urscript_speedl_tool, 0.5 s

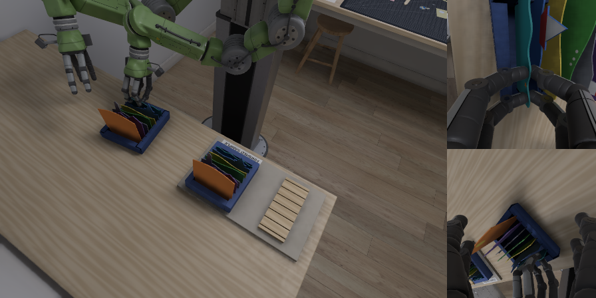R -392 595 637, 12 89 -45, -27 47 84, 126, tips 19 -74 147, 18 74 147, -18 74 147, -18 -74 147. L -255 694 672, -14 92 -36, -41 -38 -83, 0, tips 18 14 147, 18 1 142, -18 2 142, -18 15 147. Base. Camera 1574, 5 82 56, 100 -6 0

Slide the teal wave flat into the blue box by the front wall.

speedl(in_tool([0.000, 0.000, 0.000, 0.00, 0.00, 0.00]), a=5) # right
rq_move(0) # right
set_thumb([0.000, 0.000, 0.000]) # right
set_index([0.000, 0.000, 0.000]) # right
set_middle([0.000, 0.000, 0.000]) # right
set_ring([0.000, 0.000, 0.000]) # right
speedl(in_tool([-0.002, -0.008, 0.020, 0.00, 0.00, 0.00]), a=5) # left
rq_move(254) # left
set_thumb([0.000, 0.000, 0.000]) # left
set_index([0.000, 0.000, 0.000]) # left
set_middle([0.000, 0.000, 0.000]) # left
set_ring([0.000, 0.000, 0.000]) # left
set_base([0.000, 0.000, 0.000])
